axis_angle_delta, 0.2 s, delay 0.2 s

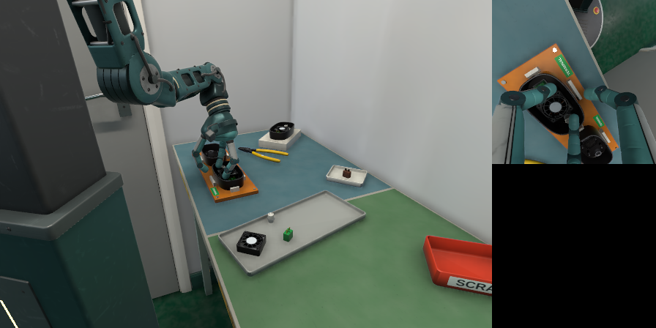R 343 -75 854, -10 18 -98, 46 88 11, 55, tips 0 -41 153, 23 13 149, -35 20 153. Base. Camera -333 -347 1210, 87 23 -43, 24 -97 -4

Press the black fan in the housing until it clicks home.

position: 1.2 -1.8 0.6; rotation: -0.88 -0.48 -0.04 8.4; gripper: 3.8; thumb: 0.0 1.3 0.0; index: -0.3 -0.2 0.4; middle: 1.2 -0.6 0.0
base: 0.0 0.0 0.0
